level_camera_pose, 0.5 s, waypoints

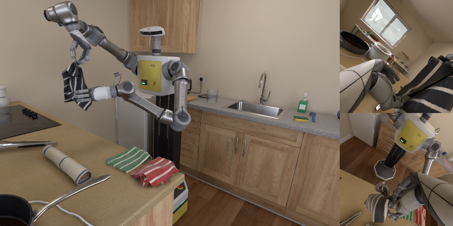R -472 57 1057, -23 93 -30, 69 37 62, 0, tips 18 44 133, 25 59 135, 6 58 134, -11 54 132. L -444 210 1015, -94 18 30, 30 0 95, 42, tips 14 -22 134, 25 -80 135, 7 -80 135, -11 -81 131. Base. Camera 1400, 1 28 96, 100 -4 0
R382514514477593470569537562000t500500500i500500500m500500500r500500500 L389552504406518530530500595042t500500500i500500500m500500500r500500500 B500500500

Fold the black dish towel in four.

Rt501511496i498492497m501499500 L389552505406518530530500595016t502486500i500512500m500515500r500511500
